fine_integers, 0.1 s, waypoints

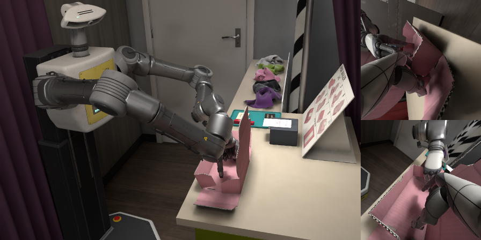R 646 -47 909, 0 1 -100, -12 99 1, 59, tips 10 0 134, 16 103 136, 7 47 80, -11 43 71. L 665 92 877, 66 8 -75, -12 99 0, 0, tips 18 -43 122, 21 -57 122, 7 -48 68, -11 -47 60. Base. Camera 995 -1055 1581, -41 81 -41, 91 42 -7
64554,-4694,90920,-1911,31331,189,5906,1030,-26,13354,1620,10317,13556,671,4682,7960,-1088,4324,7105,66500,9226,87658,-1434,24173,544,0,1846,-4298,12172,2072,-5665,12211,721,-4847,6768,-1088,-4690,6018,0,0,0

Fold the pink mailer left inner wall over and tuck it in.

64477,-4949,93610,-1922,31391,135,6031,1016,-133,13357,1645,10376,13558,671,4693,8067,-1092,4293,7186,66633,9341,86688,-1429,24239,613,36,2066,-5834,11585,2229,-4444,11529,721,-4771,6819,-1160,-4632,5998,-37,-47,2
